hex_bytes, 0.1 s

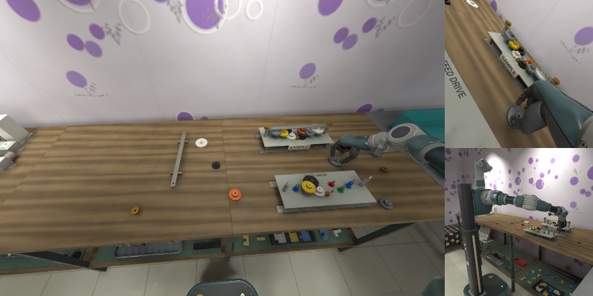R 480 542 432, -2 100 0, -48 -1 87, 14, tips 15 26 124, 16 68 126, 6 43 74, -10 40 66, -21 39 60. Base. Camera 592, 0 74 67, 100 0 0

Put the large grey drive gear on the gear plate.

7B8810812800800800D9F800800800800800800800800800800800800800800800800800800
